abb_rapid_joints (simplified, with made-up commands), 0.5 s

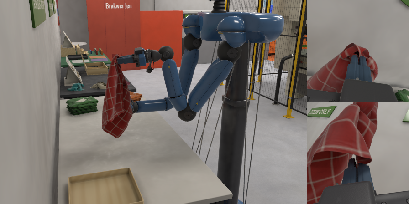R joints -3 6 86 125 -56 -154, 588 -36 329, 50 71 50, 38 -70 61, 6. L joints -16 26 140 1 -84 18, 585 71 559, 95 -28 -14, -22 -93 31, 2. Torso joints 736. Base. Camera 830 1440 800, -27 -91 -31, -96 29 0
T_ROB_R: MoveAbsJ [-3.2,6.5,85.7,125.0,-55.9,-153.9], v10, fine, tool0;
T_ROB_R: g_MoveTo 6.2;
T_ROB_L: MoveAbsJ [-15.7,26.2,140.1,0.5,-84.3,17.9], v10, fine, tool0;
T_ROB_L: g_MoveTo 2.2;
Set_torso [736.3];
Set_base [0.0,0.0,0.0];

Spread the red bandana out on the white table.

T_ROB_R: MoveAbsJ [2.3,1.9,98.4,107.6,-52.4,-154.6], v150, fine, tool0;
T_ROB_R: g_MoveTo 7.2;
T_ROB_L: MoveAbsJ [-14.8,23.4,137.6,2.9,-77.0,33.3], v40, fine, tool0;
T_ROB_L: g_MoveTo 1.5;
Set_base [0.0,0.1,0.0];
